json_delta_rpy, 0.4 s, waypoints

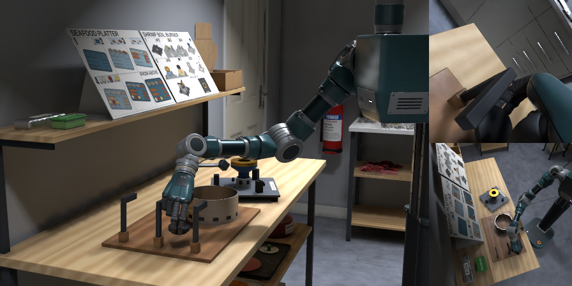R 602 -3 897, 17 0 -99, 17 98 3, 51, tips 15 12 124, 24 78 125, 6 78 125, -10 41 58, -21 40 53. Base. Camera 590 1384 1390, -6 -98 -19, -100 6 0

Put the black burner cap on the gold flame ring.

{"arm": {"position": {"x": -0.7, "y": 1.2, "z": 29.3}, "rotation": {"roll": 0.0, "pitch": 0.2, "yaw": 0.0}, "grip": 0.38, "thumb": {"thumb_x": 1.2, "thumb_y": 16.9, "thumb_z": -2.0}, "index": {"index_x": 0.0, "index_y": -9.0, "index_z": -1.0}, "middle": {"middle_x": 0.0, "middle_y": -8.0, "middle_z": -1.8}, "ring": {"ring_x": -1.0, "ring_y": 1.3, "ring_z": -1.9}, "little": {"little_x": 0.0, "little_y": 0.9, "little_z": -1.5}}}
